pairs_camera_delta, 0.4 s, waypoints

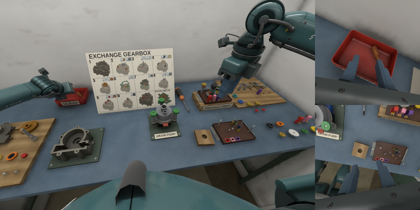R 231 -44 415, 0 71 70, 84 -38 39, 38. L -482 -65 660, -27 3 96, 92 -28 27, 36. Base. Head -9 45. Camera 1357, 0 -71 -70

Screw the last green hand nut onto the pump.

R: position x=+0 y=+0 z=+0 | L: position x=+18 y=-22 z=-85 rotation rx=+0.1 ry=-0.4 rz=+0.3 | base forward=+0 left=+0 turn_left=+0.0
